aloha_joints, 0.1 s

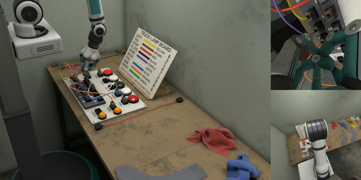R joints 5 35 139 9 27 71, 293 -4 157, -34 10 -94, 7 -99 -13, 17, tips 0 -23 151, 25 -10 108, -4 -6 133, -9 18 144, 20 6 93. Torso joints 877. Base. Camera -132 -1307 894, 42 73 -54, 87 -49 1
[0.094, 0.610, 2.419, 0.150, 0.469, 1.239, 0.11, 0.000, -0.023, 0.151, 0.025, -0.010, 0.108, -0.004, -0.006, 0.133, -0.009, 0.018, 0.144, 0.020, 0.006, 0.093, 0.877, 0.000, 0.000, 0.000]

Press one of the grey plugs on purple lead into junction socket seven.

[0.093, 0.605, 2.413, 0.144, 0.491, 1.246, 0.11, 0.000, -0.023, 0.151, 0.025, -0.010, 0.108, -0.004, -0.006, 0.132, -0.010, 0.018, 0.145, 0.019, 0.007, 0.094, 0.876, 0.000, 0.000, 0.000]
